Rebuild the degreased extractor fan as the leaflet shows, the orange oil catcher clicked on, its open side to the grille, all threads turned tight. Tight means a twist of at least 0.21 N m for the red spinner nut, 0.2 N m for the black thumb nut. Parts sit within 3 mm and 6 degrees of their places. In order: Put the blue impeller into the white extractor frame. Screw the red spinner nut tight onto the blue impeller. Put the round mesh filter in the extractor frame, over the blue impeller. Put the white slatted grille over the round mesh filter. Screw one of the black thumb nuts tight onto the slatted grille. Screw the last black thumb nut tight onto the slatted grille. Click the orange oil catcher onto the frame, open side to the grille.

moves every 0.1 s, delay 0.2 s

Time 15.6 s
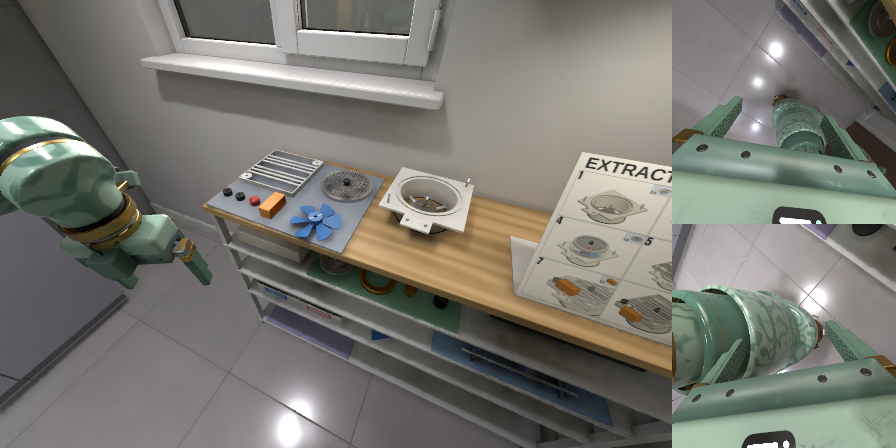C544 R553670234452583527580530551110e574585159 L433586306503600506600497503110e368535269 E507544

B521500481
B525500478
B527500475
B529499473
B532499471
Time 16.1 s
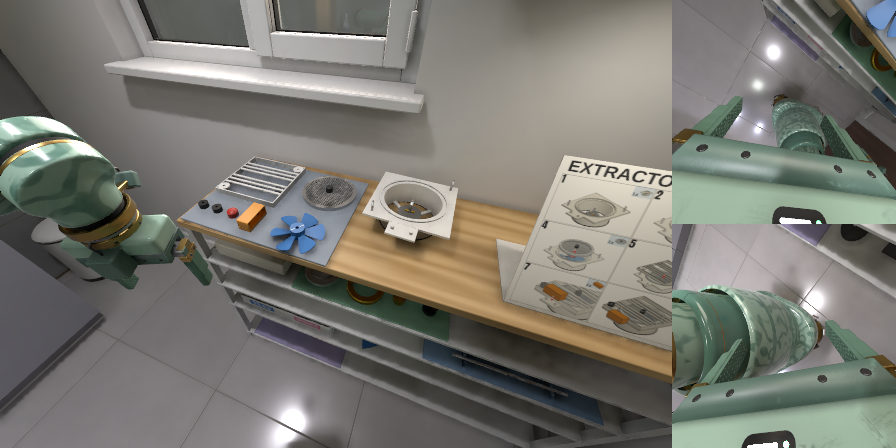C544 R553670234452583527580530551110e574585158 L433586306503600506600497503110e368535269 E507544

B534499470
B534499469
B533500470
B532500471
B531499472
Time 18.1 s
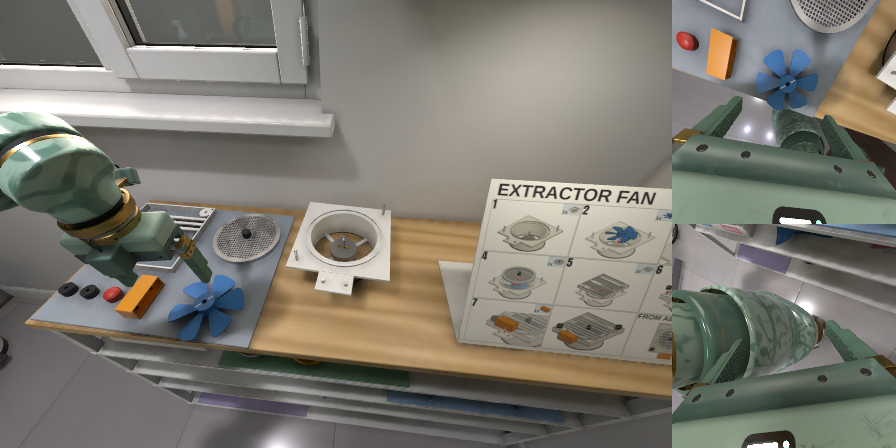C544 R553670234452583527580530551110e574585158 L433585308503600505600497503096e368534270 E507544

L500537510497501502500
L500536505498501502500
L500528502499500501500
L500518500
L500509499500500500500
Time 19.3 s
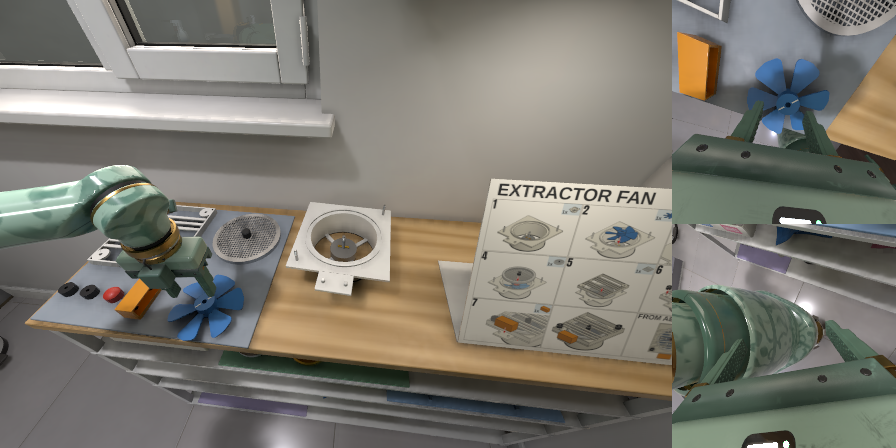C544 R553670234452583527580530551110e574585158 L433604312500600500600500502056e371540276 E507544

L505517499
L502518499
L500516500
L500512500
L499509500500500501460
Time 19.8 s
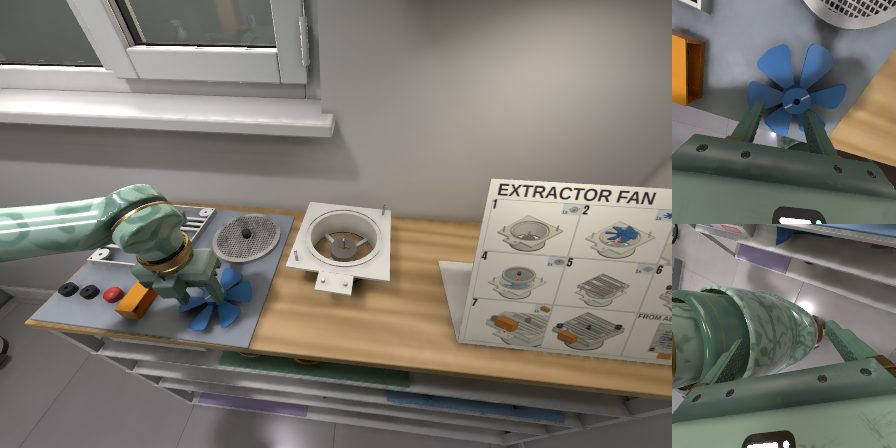C544 R553670234452583527580530551110e574585158 L435612311500600500600500502056e372542278 E507544

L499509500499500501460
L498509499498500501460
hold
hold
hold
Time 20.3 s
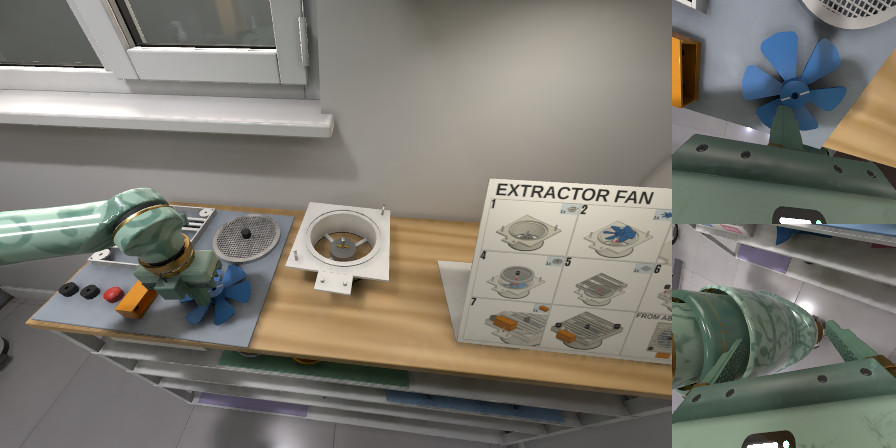C544 R553670234452583527580530551110e574585159 L436612312501600501600499502000e372543278 E507544

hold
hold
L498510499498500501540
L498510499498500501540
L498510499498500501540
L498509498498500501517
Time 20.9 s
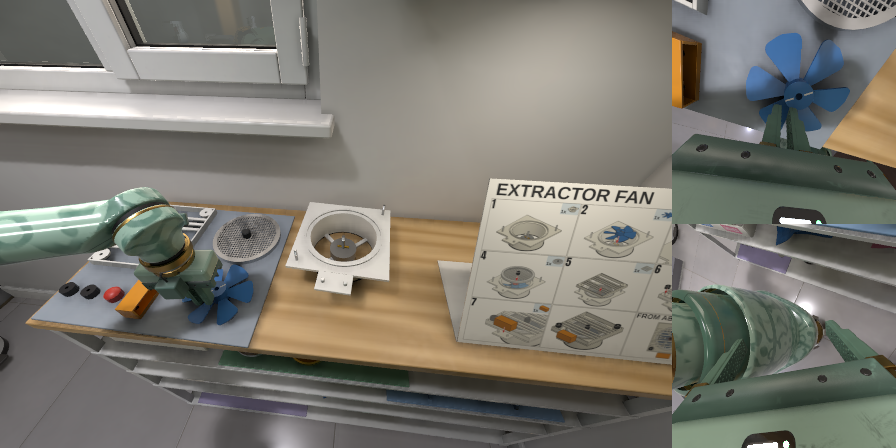C544 R553670234452583527580530551110e574585159 L435612312501600501600499502039e372543278 E507544

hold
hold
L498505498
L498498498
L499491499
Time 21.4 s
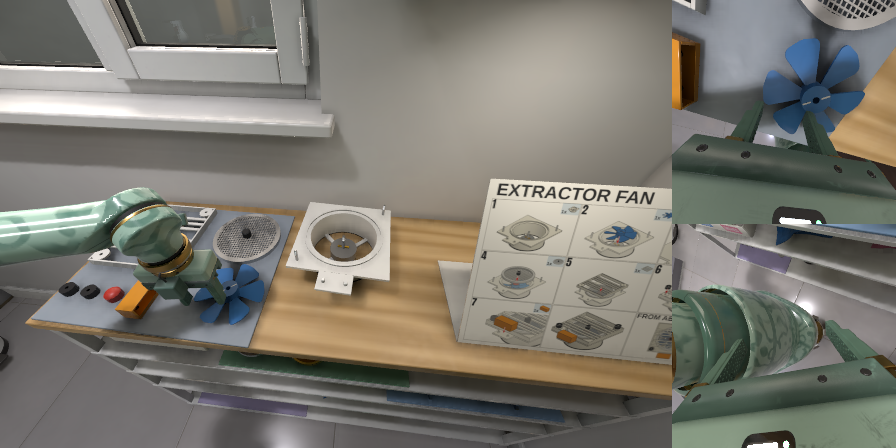C544 R553670234452583527580530551110e574585158 L435612312502600501600498502056e372543277 E507544

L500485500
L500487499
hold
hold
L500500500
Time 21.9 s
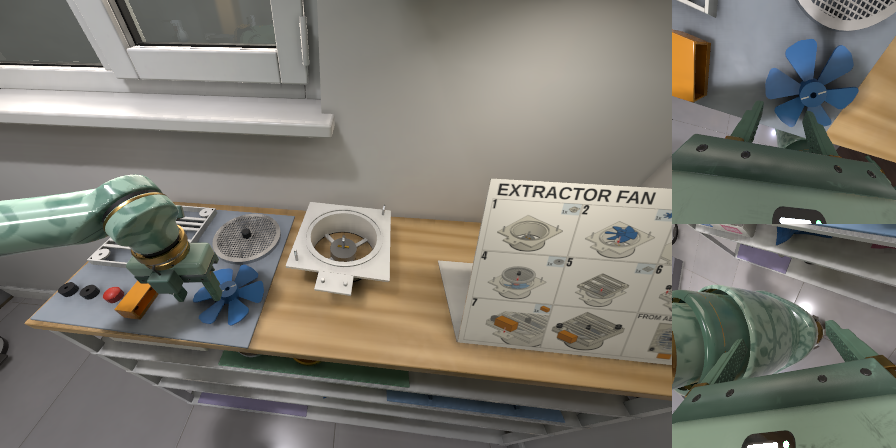C544 R553670234452583527580530551110e574585158 L435607311500600500600500502056e372541277 E507544

hold
L505501503e503496506
L512502509
L518504514500501500500
L521507516
L517511513501501500500
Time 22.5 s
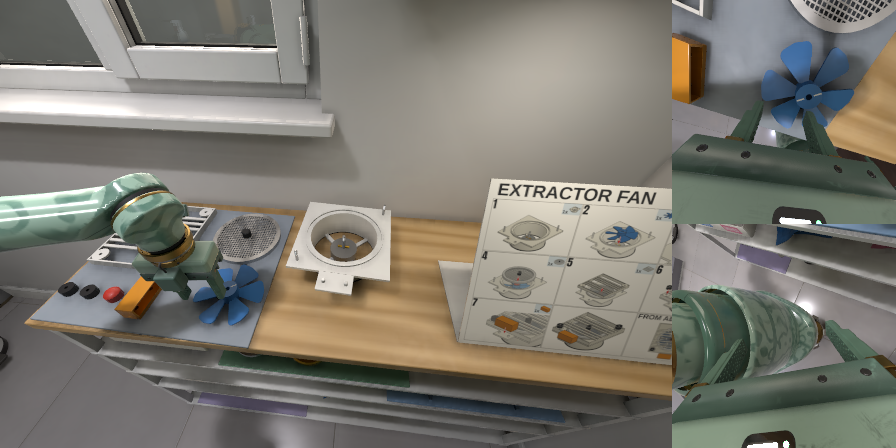C544 R553670234452583527580530551110e574585158 L439608314500600499600500502056e376540283 E507544

L508516506
L502514501
hold
L500501500
hold
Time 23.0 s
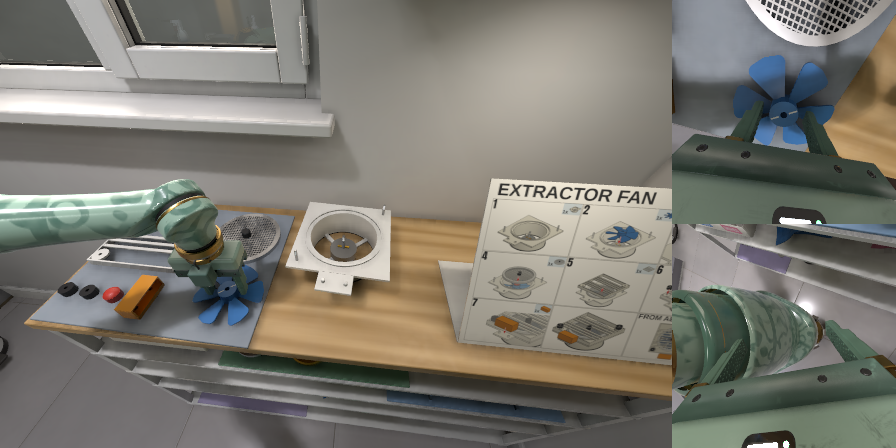C544 R553670234452583527580530551110e574585158 L444614318500600500600500500056e380543288 E507544

L500500500500500500460
L500500500500500500460
L500500500500500500460
L500499499500500500490
L500499499500500500490
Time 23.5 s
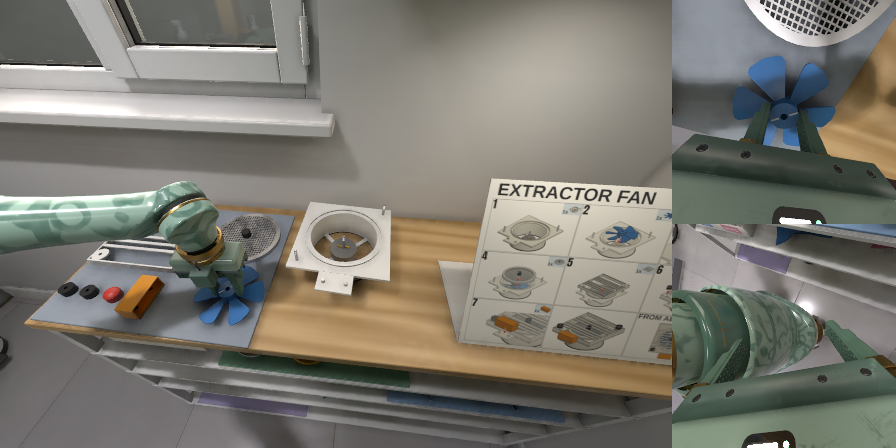C544 R553670234452583527580530551110e574585158 L444614318500600500600500500037e380543288 E507544

L500500500500500500490
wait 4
L500487500
L500473500
L501462499502502499500
L503455500504503497500
L509456501507506494500
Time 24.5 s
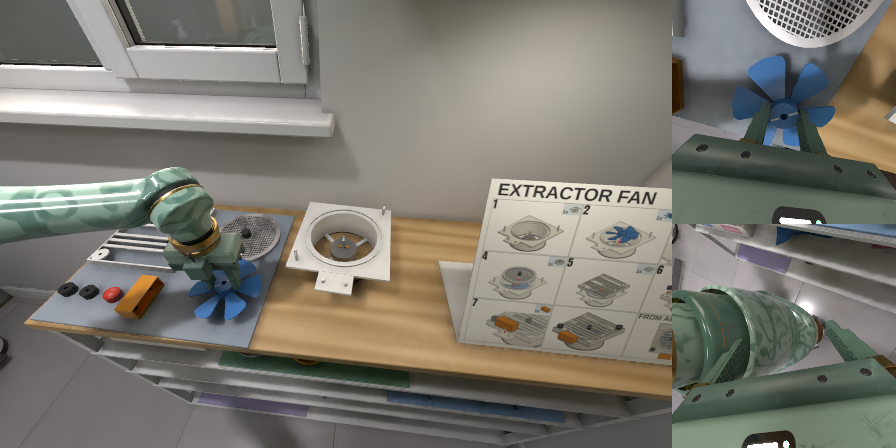C544 R553670234452583527580530551110e574585158 L444607318500600501600500500037e380541288 E507544

L516461502510509492500
L523467502512510490500
L529473503512510489500
L532479504511509488500
L534482506511509488500
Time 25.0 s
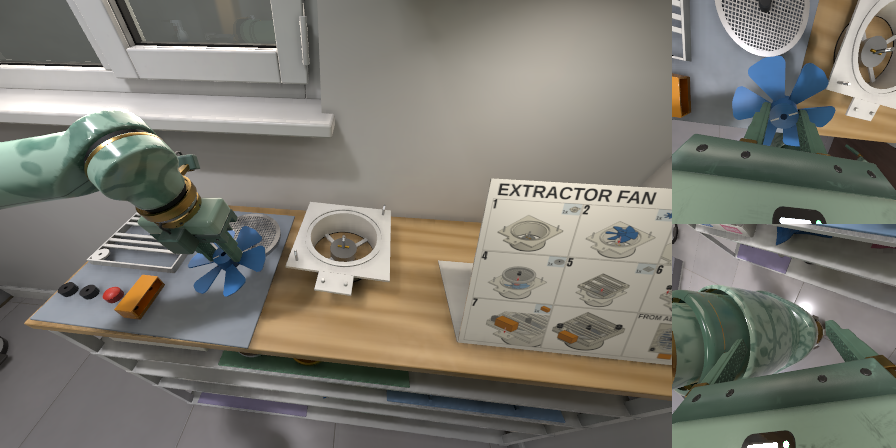C544 R553670234452583527580530551110e574585158 L454584320518597519597485482037e377535284 E507544

L537485508509509489500e508498510
L541488511507510491500
L545491517505512495500
L547495523503513499500
L546498527502513503500
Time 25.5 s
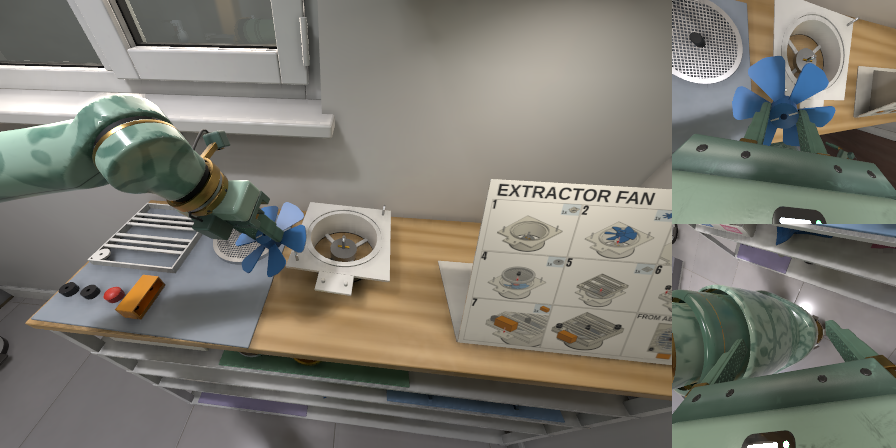C544 R553670234452583527580530551110e574585158 L476577325539588527588473462037e385535293 E507544

L541501529501511507500
L533504526498510511500
L525506523496509514500
L520507520495507516500
L518507518494506516500
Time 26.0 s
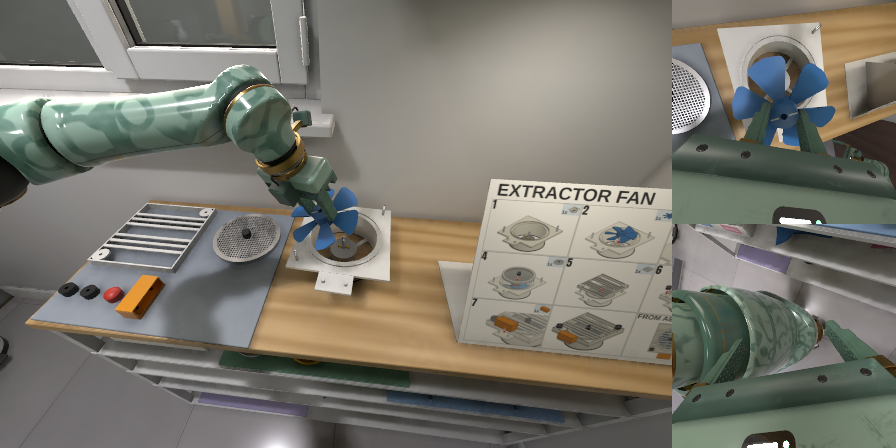C544 R553670234452583527580530551110e574585158 L496578339530594516581484443037e411530309 E507544

L515509516493507516500
L512512514493506515500
L508522510494504512500
L505530506496503508500
L501530502498502504500
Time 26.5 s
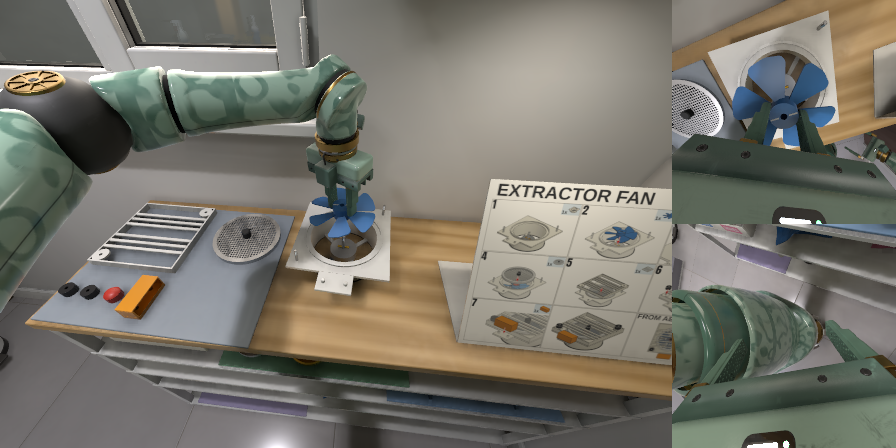C544 R553670234452583527580530551110e574585158 L504584347505600503577498436037e434525313 E507544

L499524500
L500513499
hold
L500499500
hold
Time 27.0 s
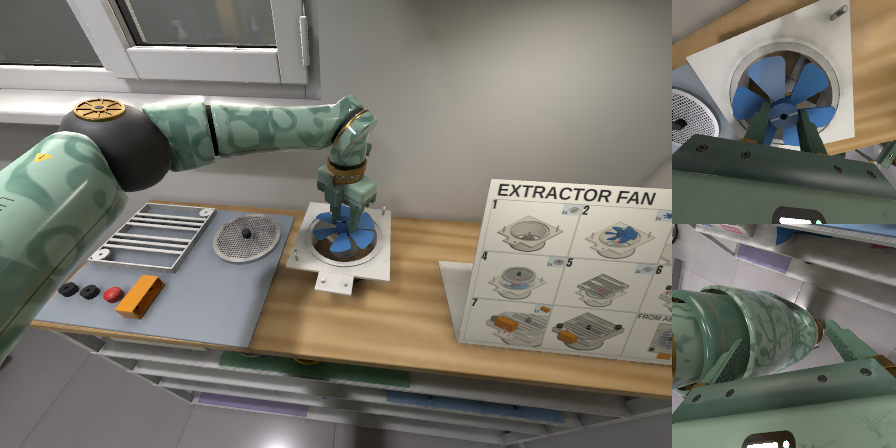C544 R553670234452583527580530551110e574585158 L505596348500600500575500434037e441531314 E507544

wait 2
L500504499
L500508499500501500500
L499510499
L499510499
L500510500
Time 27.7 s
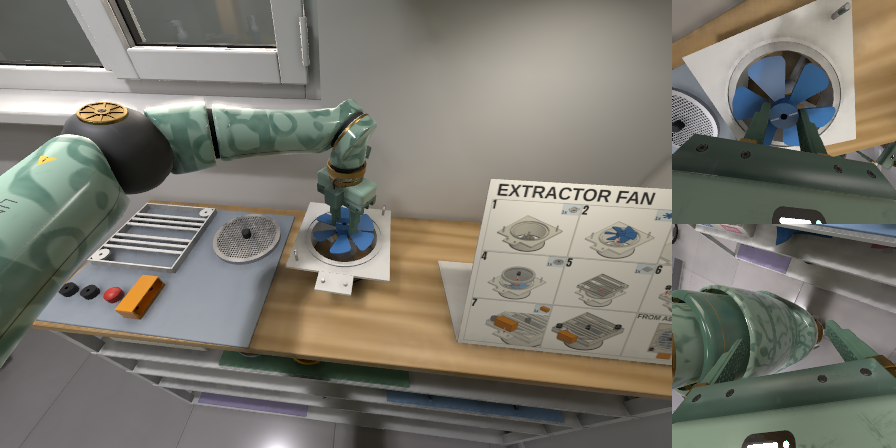C544 R553670234452583527580530551110e574585158 L505598348500600500575500433037e441532314 E507544

L500508500
L500505500
hold
hold
hold
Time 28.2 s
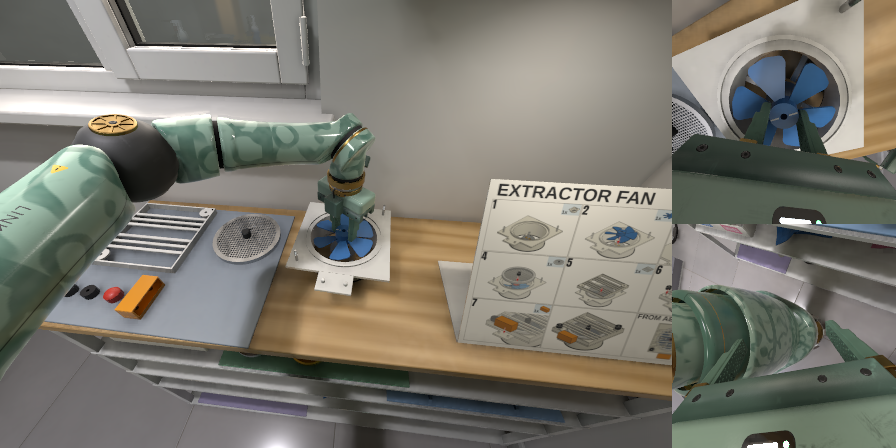C544 R553670234452583527580530551110e574585158 L504603348500600500575500433037e441535314 E507544

hold
hold
L500498499
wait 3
L500504500
L500508500
L499509500
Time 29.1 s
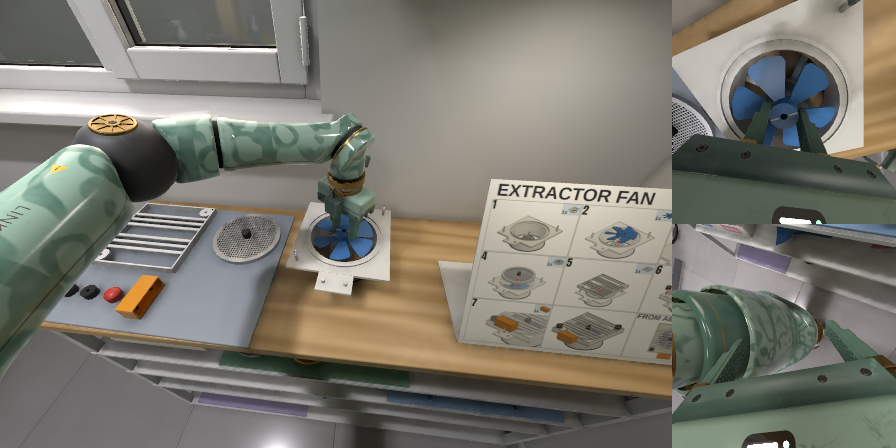C544 R553670234452583527580530551110e574585158 L504603348500600500575500433037e441535314 E507544

L499507499
L500504499
hold
hold
L500500499
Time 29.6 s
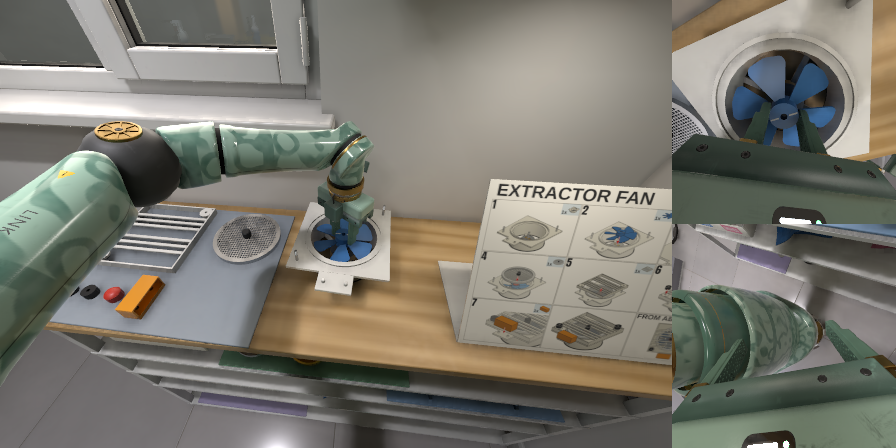C544 R553670234452583527580530551110e574585159 L504606348500600500575500433037e441537314 E507544

L500498499
hold
hold
L500500500
L500501500
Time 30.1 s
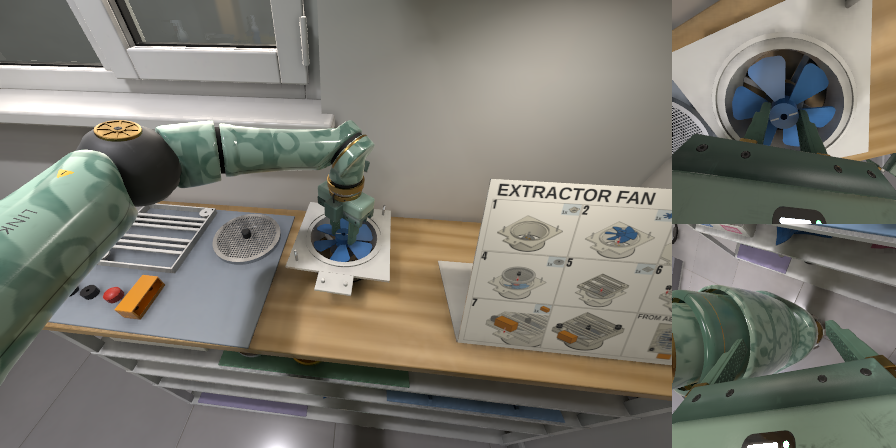C544 R553670234452583527580530551110e574585158 L504606347500600500575500433037e441536314 E507544

L500502499
L500503499
hold
hold
hold
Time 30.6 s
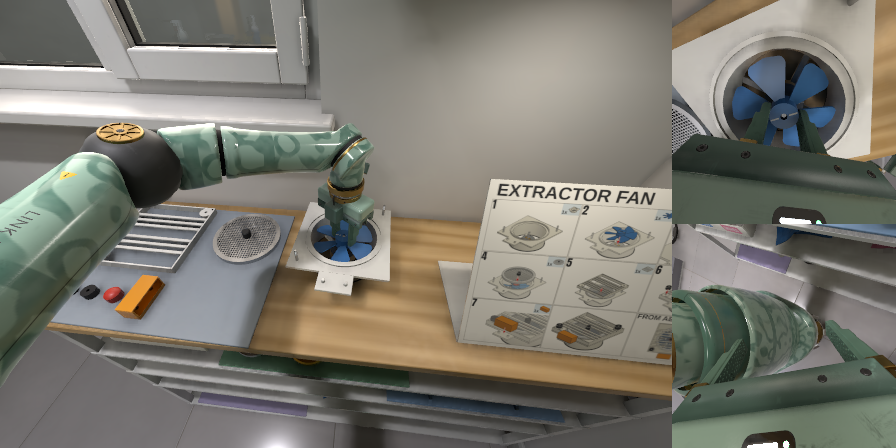C544 R553670234452583527580530551110e574585158 L504607347500600500575500433037e441537314 E507544

L500503500
L500507500
L500508500
L500507500
L500504499
hold
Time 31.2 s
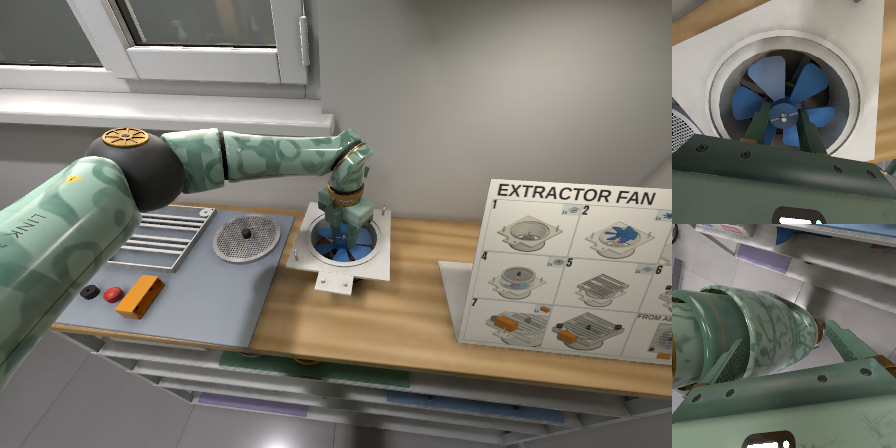C544 R553670234452583527580530551110e574585158 L504610347500600500575500433037e442539314 E507544

hold
L500500500
L500500500500500500510
L500500500500500500509
hold
hold
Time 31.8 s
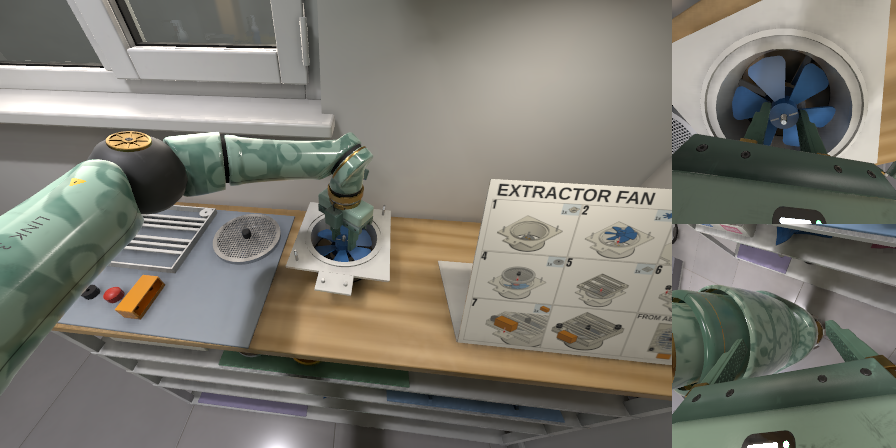C544 R553670234452583527580530551110e574585158 L504611347500600500575500433047e442540314 E507544

L500497499
L500488499
L498478499501500499500
L493475498503498495500
L486478497505495491500
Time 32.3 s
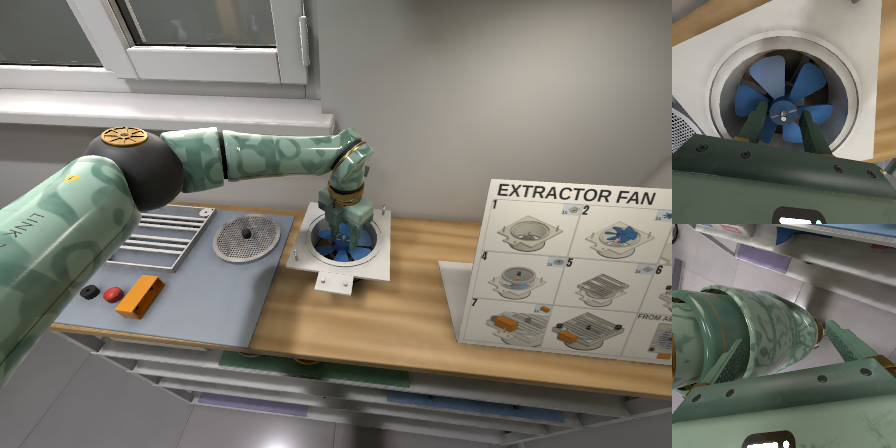C544 R553670234452583527580530551110e574585158 L504606347501600500575500433046e440537314 E507544

L479485497507493488500
L475492496508492486497
L472495494508492486500
L471496494508492486500
L469496494508492486500
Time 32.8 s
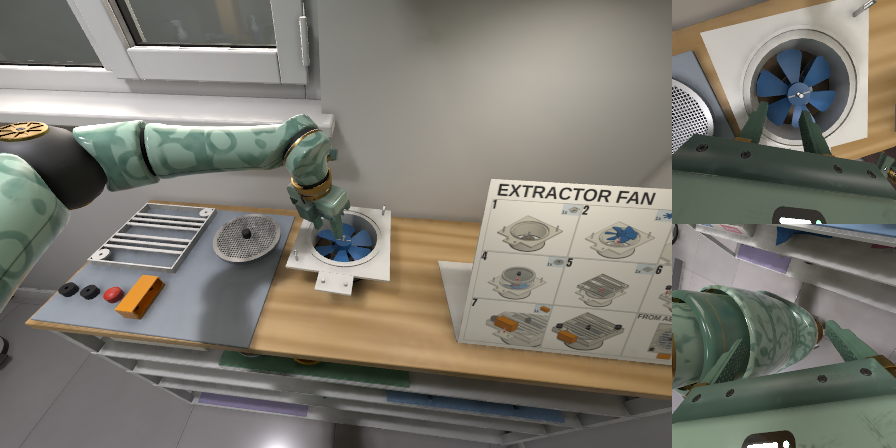C544 R553670234452583527580530551110e574585158 L493598345522596515582491443043e414537310 E507544

L467497493507491486500
L465497493507490487500
L461497492507490488500
L457497491505489490500
L452498490503488493500
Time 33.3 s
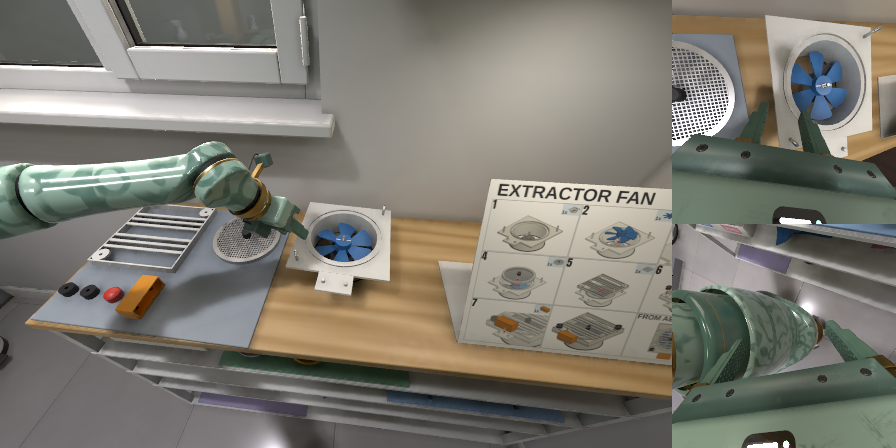C544 R553670234451583527580530551110e574585158 L474596342541585535587476456043e386544293 E507544

L449500489501487497500
L447501488500486499500
L446502488499486500500
L446502488499486501500
L446503488500486502500
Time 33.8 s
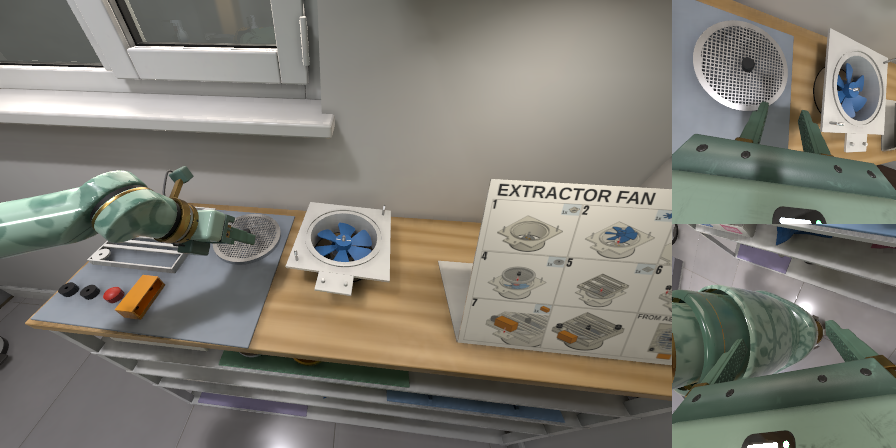C544 R553670234452583527580530551110e574585158 L446596336536581547593471479043e368543268 E507544

L446504488499485502500
L449505488495486503500
L452506487491487505500
L455506487488488505500
L459506488486489505500
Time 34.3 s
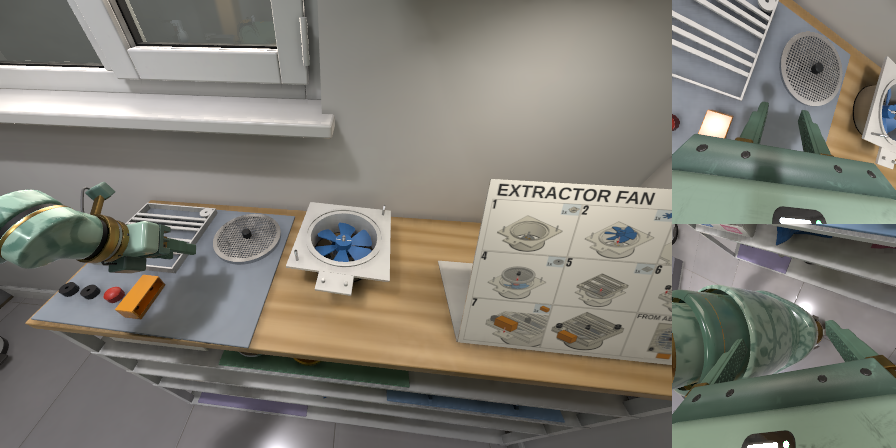C544 R553670234452583527580530551110e574585158 L417598330518586549597476506043e361539248 E507544

L462507488485490505500
L464508488484490504500
L467509488484491503500
L468509488484491502500
L470511489484491502500
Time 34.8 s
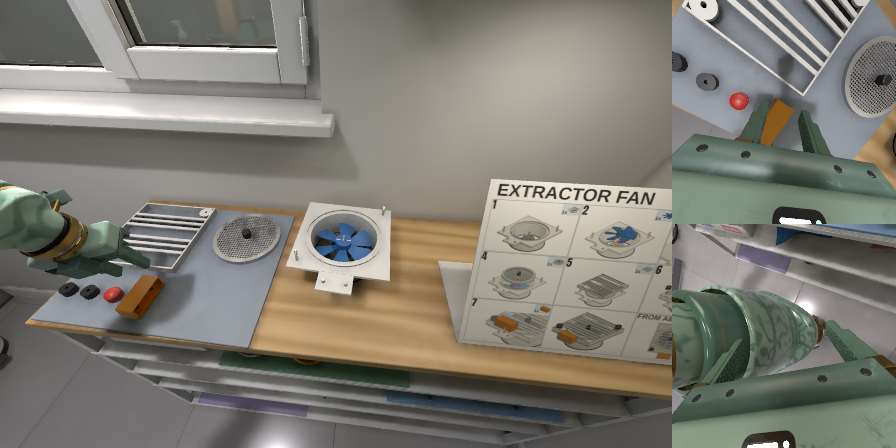C544 R553670234452583527580530551110e574585158 L398602324505596528595488527043e361538246 E507544

L474512490485492501500
L482512492488494501500
L489510495492496501500
L495505497496498501500
L499501499
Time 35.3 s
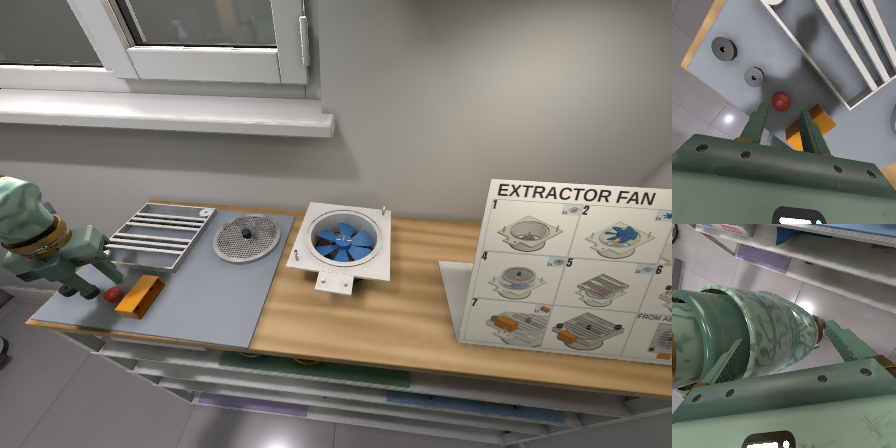C544 R553670234452583527580530551110e574585158 L384609318500600501590499543043e362539250 E507544

hold
L500500500500500500500
L500501500
L501509501
L501517502
L501520502
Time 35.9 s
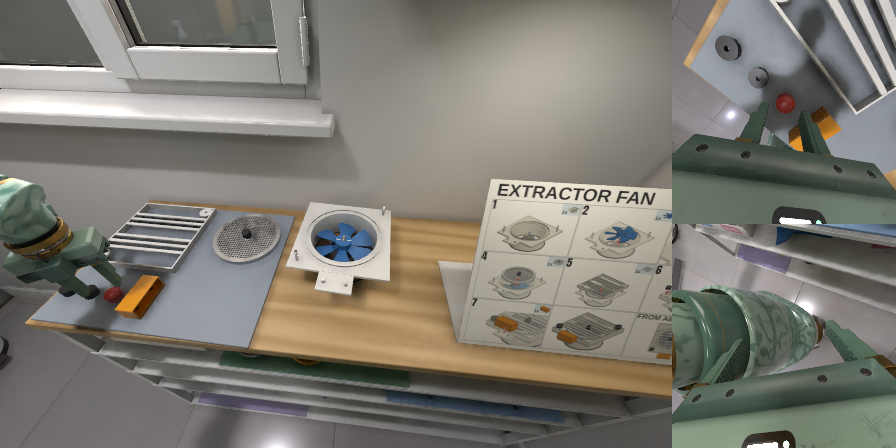C544 R553670234452583527580530551110e574585158 L383610318500600500590500543043e362540251 E507544

L501518501
L500510500
hold
hold
L500499500500500500460
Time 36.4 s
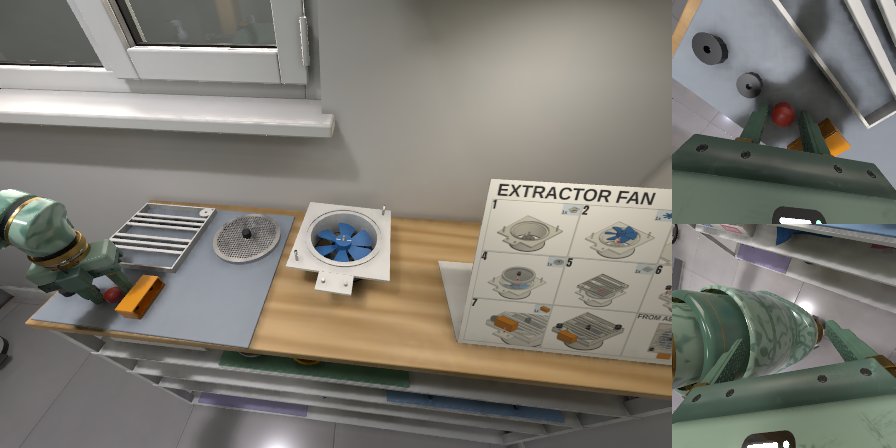C544 R553670234452583527580530551110e574585158 L384618319500600500590500543043e362541253 E507544

L500499500500500500460
L501500500500500500460
hold
hold
hold
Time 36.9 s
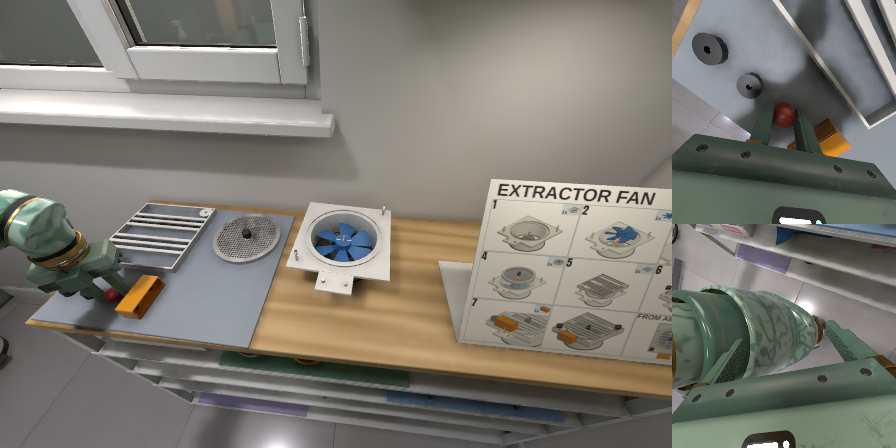C544 R553670234452583527580530551110e574585158 L384618319500600500590500543029e362541253 E507544

hold
L500490500501500500500
L502480502504500500500
L510475507510499499500
L519474513515497498500
L526479517517497497500
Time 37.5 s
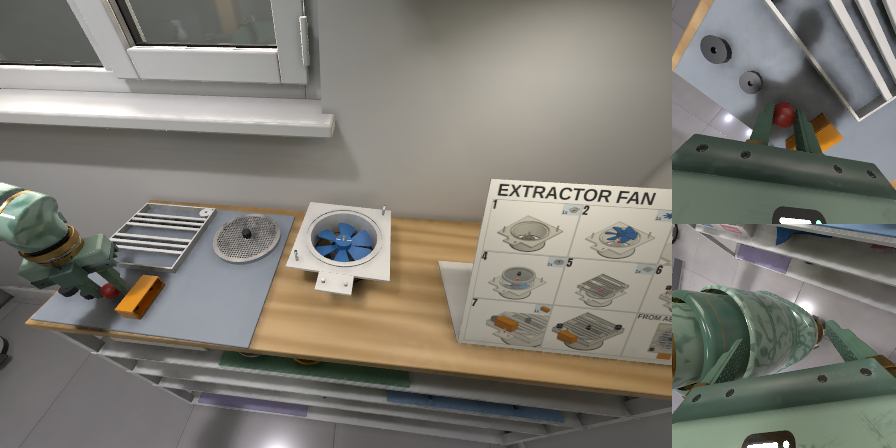C544 R553670234452583527580530551110e574585158 L386611320500600508590496544029e362539250 E507544

L530483519517497495500
L534486521517498493500
L536487521516498492500
L539489521515498490500
L542490521514498488500
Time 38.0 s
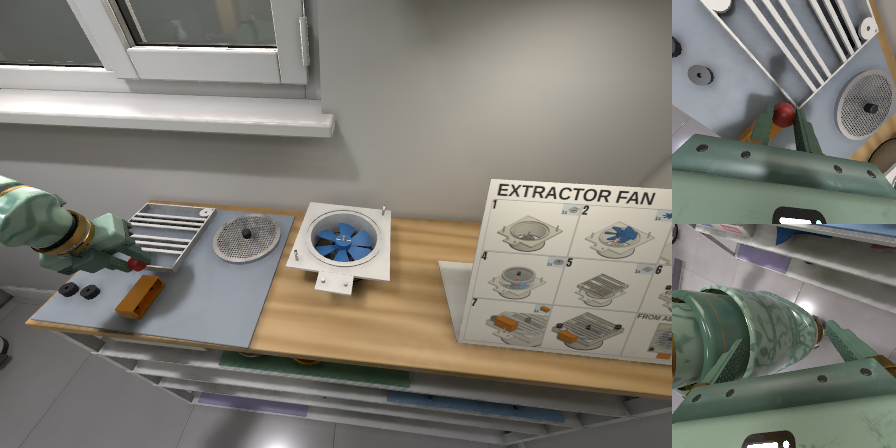C544 R553670234452583527580530551110e574585158 L403602331509592538586474544029e361538249 E507544

L546491520511499487500
L549492519507499487500
L551494518502499489500
L552495516498499490500e514510539
L553495514496499490500
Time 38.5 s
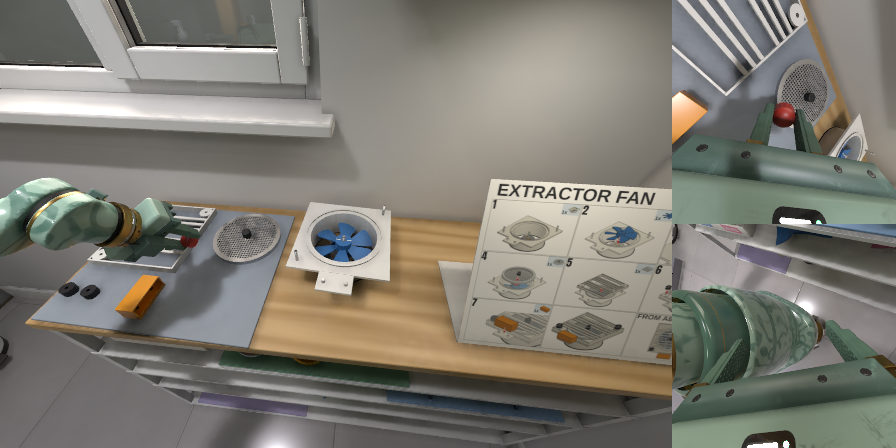C544 R553670234452583527580530551110e574585158 L428597341526581552575449541029e365543261 E507544

L553495512496499491500
L552497510495499492500
L553497508494499492500
L553498506492499495500
L551500504490499499500e537502541
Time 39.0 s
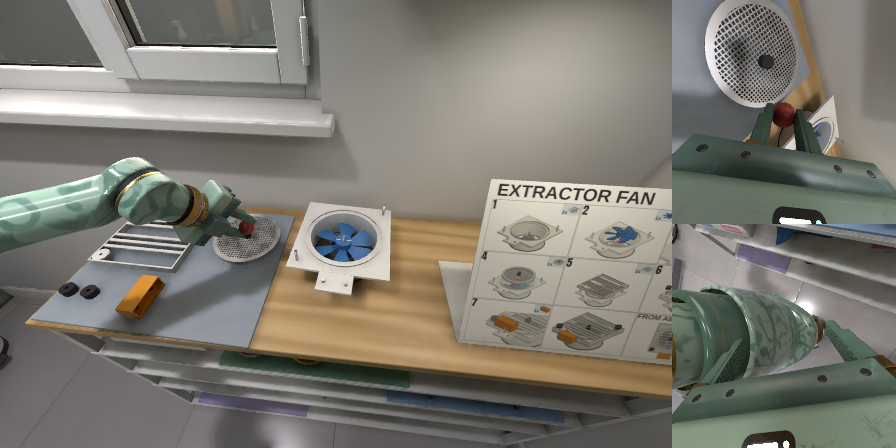C544 R553670234452583527580530551110e574585158 L458596348539580545565441548029e377549283 E507544

L549500503487498503500
L545501501485498506500
L540502499485497509500
L537502498486497511500
L535502498487497512500
